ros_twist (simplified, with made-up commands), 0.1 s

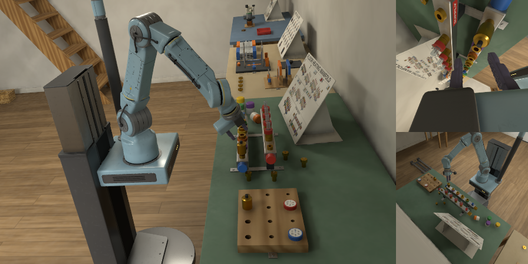R 501 -159 1011, 36 39 -85, -82 -30 -49, 44. Base. Camera 538 -1336 1591, -15 89 -44, 99 11 -11

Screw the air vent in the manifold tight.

twist: {linear: {x: -0.003, y: 0.026, z: -0.008}, angular: {x: -1.09, y: 0.44, z: 1.21}}
gripper: {position: 0.044}
cmd_vel: {linear: {x: 0.000, y: 0.000}, angular: {z: 0.00}}
